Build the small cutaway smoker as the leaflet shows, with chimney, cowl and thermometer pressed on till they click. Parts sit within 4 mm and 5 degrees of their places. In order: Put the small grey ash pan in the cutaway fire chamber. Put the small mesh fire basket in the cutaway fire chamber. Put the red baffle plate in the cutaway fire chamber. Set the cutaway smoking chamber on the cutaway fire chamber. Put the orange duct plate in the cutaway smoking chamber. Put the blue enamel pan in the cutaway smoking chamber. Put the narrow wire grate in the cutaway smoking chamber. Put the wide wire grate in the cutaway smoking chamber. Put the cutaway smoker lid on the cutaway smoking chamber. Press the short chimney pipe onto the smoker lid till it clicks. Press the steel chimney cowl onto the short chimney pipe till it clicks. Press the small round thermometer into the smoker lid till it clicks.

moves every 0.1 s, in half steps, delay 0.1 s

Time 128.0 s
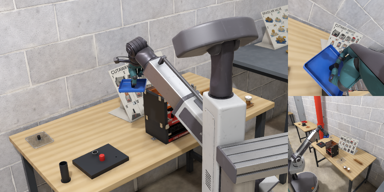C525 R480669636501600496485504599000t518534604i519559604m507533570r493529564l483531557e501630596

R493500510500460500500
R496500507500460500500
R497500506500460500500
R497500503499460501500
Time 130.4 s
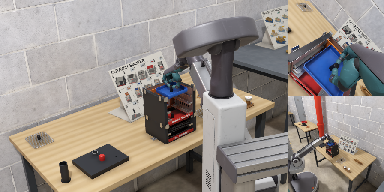C525 R524689658504600496426506567000t518534604i519560605m507533570r493529564l483531557e551645623

R500556500
R500528500
hold
hold
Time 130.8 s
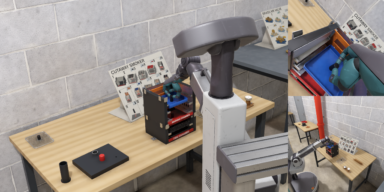C525 R524699658504600496426506567000t518534604i519560605m507533570r493529564l483531557e551656622

R501498501
hold
R502504504497494503500
R502510507496490504500
R503512506500494500500
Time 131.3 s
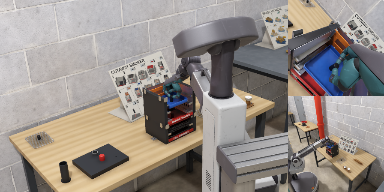C525 R524700659503600496425505565000t518534604i519560605m507533570r493529564l483531557e551657623

R503512503505498491500
R500512500505500491500
R496512499
R497514497
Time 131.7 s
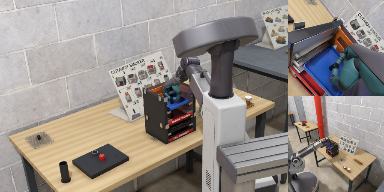C525 R524702659507600498424507564000t518534604i519560605m507533570r493529564l483531557e551659623

R499514499
R503514503496500507500
R506512505492500512500
R506508505
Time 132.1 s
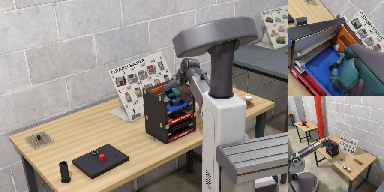C525 R524705659504600496424506564000t518534604i519560605m507533570r493529564l483531557e551662623

R503502503497500503500
hold
hold
R501508501
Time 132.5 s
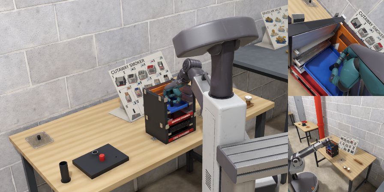C525 R524706659502600494423505564000t518534604i519560605m507533570r493529564l483531557e553663624

R501516501
R500524503504500504500
R500528503509500508500
R504526498507500507500t499505496i502491495
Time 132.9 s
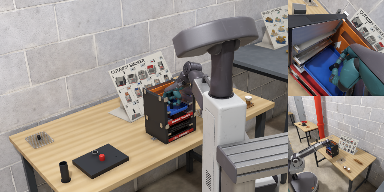C525 R524710659500600496423503564000t518534604i519560605m507533570r493529564l483531557e553666624

R506520497501500501500
R503512500496500496500
R499508504491500492500
hold
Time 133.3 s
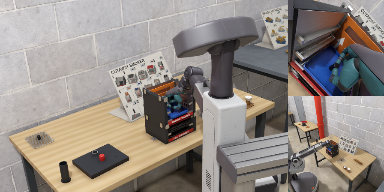C525 R524714659500600496423502564000t517535604i519560605m507533570r493529564l483531557e554670622

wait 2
R501500501t499503498i500496498
Rt501500500i499500500r500500499
Rt500499500i500501500r500500499
Rr499500500
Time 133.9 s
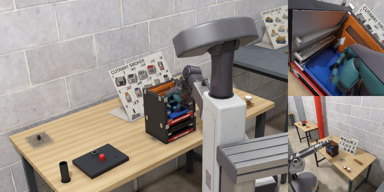C525 R524714659502600495423505564000t518534605i518561605m507533570r493529564l483531557e553670624

Rt500499500i501500500r499500500
Rt500498500i500501500r500500499
Rt500494501i500505501m500500501r500500501l500500501
Rt499491500i498510501m500501508r500500505l499501504
Rt499491500i498510500m500502509r499501510l500500506
Rt499493500i498508500m500502509l500500509
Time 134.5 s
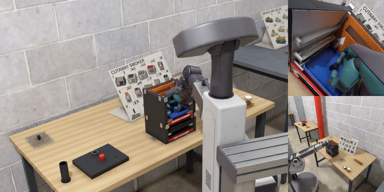C525 R524714659502600495423505564007t517527605i518567606m507533572r492529566l482531558e553670624

Rt500497500m500502508r499502507l500501507
Ri500501500m500502507r500502504l500501506
R501490501l500501502
R501474501i500500499m499501503r500501501l500500502
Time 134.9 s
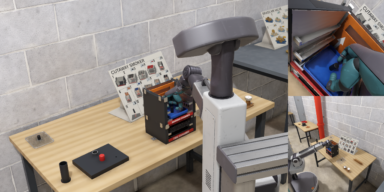C525 R524714659502600495423505564019t517521605i517574606m507535584r491531576l482532567e553670624

R501446501r500500501l500500502
R501418501
R500398500l500500502
R501390501
